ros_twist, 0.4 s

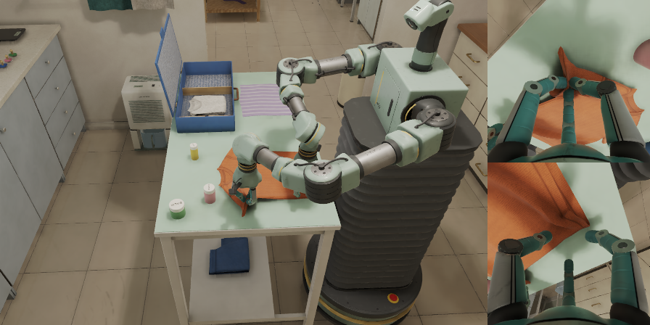R 372 128 894, 0 0 -100, -44 90 0, 59, tips 0 -38 147, 33 19 147, -33 19 147. L 567 159 873, 0 -1 -100, 100 -5 0, 3, tips 0 10 144, 8 -5 143, -8 -5 143. Base. Camera 601 1083 1855, -2 -75 -66, -100 3 -1

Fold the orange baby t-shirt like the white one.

right_twist: {linear: {x: 0.000, y: 0.000, z: 0.000}, angular: {x: 0.00, y: 0.00, z: 0.00}}
right_gripper: {position: 0.059}
right_thumb: {thumb_x: 0.000, thumb_y: 0.000, thumb_z: 0.000}
right_index: {index_x: 0.000, index_y: 0.000, index_z: 0.000}
right_middle: {middle_x: 0.000, middle_y: 0.000, middle_z: 0.000}
left_twist: {linear: {x: 0.001, y: -0.011, z: 0.028}, angular: {x: 0.00, y: 0.00, z: 0.00}}
left_gripper: {position: 0.016}
left_thumb: {thumb_x: 0.000, thumb_y: 0.000, thumb_z: 0.000}
left_index: {index_x: 0.000, index_y: 0.000, index_z: 0.000}
left_middle: {middle_x: 0.000, middle_y: 0.000, middle_z: 0.000}
cmd_vel: {linear: {x: 0.000, y: 0.000}, angular: {z: 0.000}}
